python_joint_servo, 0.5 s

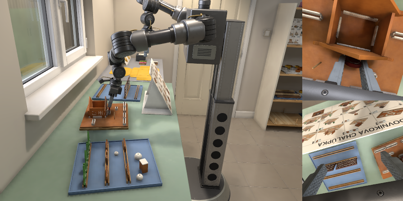R joints 114 16 -98 133 -74 16 -153, 372 -106 345, 0 0 -100, 0 100 0, 110. L joints 81 19 -113 91 -62 -24 -8, 553 166 87, 26 5 -97, 18 -98 0, 30. Torso joints 832. Base. Camera 226 1402 636, 6 -92 -38, -100 -8 3
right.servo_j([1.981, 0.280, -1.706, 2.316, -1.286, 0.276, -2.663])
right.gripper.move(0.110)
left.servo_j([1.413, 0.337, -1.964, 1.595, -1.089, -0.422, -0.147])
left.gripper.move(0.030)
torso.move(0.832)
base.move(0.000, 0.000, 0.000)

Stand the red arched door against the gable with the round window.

left.servo_j([1.388, 0.329, -1.971, 1.551, -1.061, -0.424, -0.175])
left.gripper.move(0.000)
base.move(0.000, 0.000, 0.001)
